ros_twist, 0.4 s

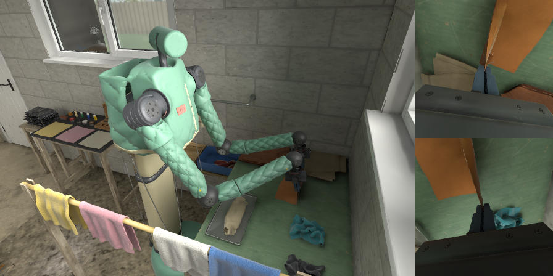R 755 138 927, 21 0 -98, 98 0 21, 3. L 755 367 927, 21 0 -98, -98 0 -21, 3. Base. Camera 765 -1029 1974, -37 77 -53, 92 40 -6

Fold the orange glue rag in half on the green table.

right_twist: {linear: {x: -0.093, y: 0.003, z: 0.005}, angular: {x: 0.01, y: -0.06, z: 0.00}}
right_gripper: {position: 0.004}
left_twist: {linear: {x: -0.091, y: 0.002, z: 0.006}, angular: {x: 0.00, y: -0.06, z: -0.01}}
left_gripper: {position: 0.004}
cmd_vel: {linear: {x: 0.000, y: 0.000}, angular: {z: 0.000}}
